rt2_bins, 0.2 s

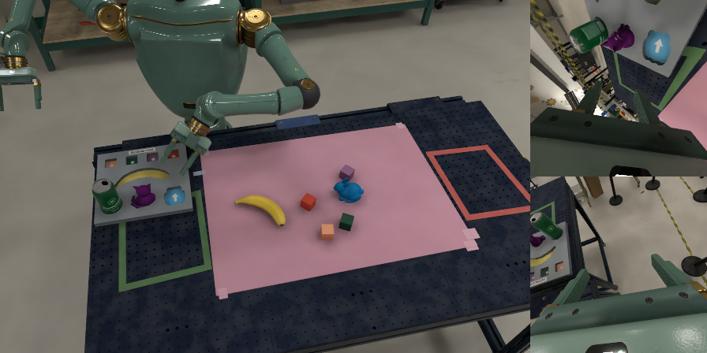R 363 -506 181, 73 12 -67, 15 -99 -2, 110. L 550 41 154, 62 -51 -60, 9 81 -58, 56. Base. Camera 1405 399 1170, -63 -6 -77, -9 100 -1

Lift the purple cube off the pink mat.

0 128 128 128 128 128 128 0 123 155 127 111 143 146 124 128 128 128
